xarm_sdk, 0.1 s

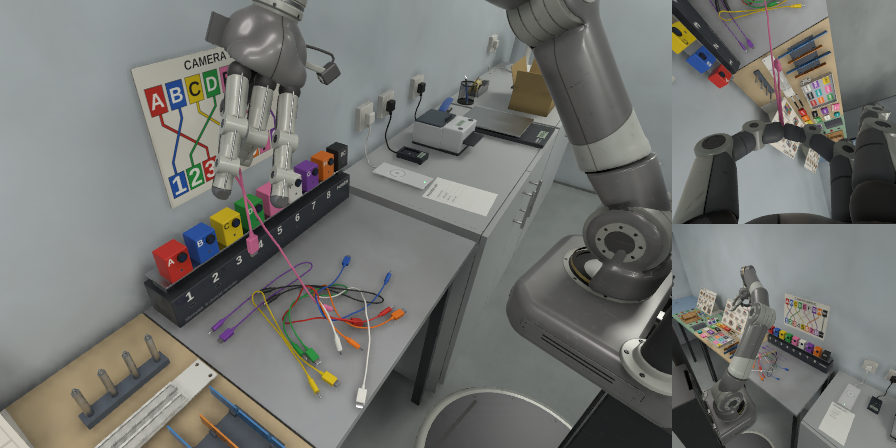R 429 518 1322, 5 43 -90, -95 30 9, 0, tips 0 -12 159, 30 108 170, 0 8 161, -30 94 177. Base. Camera 1 725 1558, 59 -54 -60, -67 -75 1
arm.set_servo_cartesian([428.8, 517.5, 1321.9, 174.6, 25.1, -109.6])
arm.set_gripper_position(0)
arm.move_thumb(0.0, -11.7, 159.4)
arm.move_index(30.3, 107.7, 170.5)
arm.move_middle(0.0, 7.6, 161.3)
arm.move_ring(-30.3, 94.1, 176.7)
base.move(0.0, 0.0, 0.0)

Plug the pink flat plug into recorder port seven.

arm.set_servo_cartesian([429.0, 517.8, 1321.5, 174.6, 25.0, -109.6])
arm.move_thumb(0.0, -0.8, 152.4)
arm.move_index(30.3, 107.2, 171.2)
arm.move_middle(0.0, -9.1, 150.5)
arm.move_ring(-30.3, 94.6, 176.1)
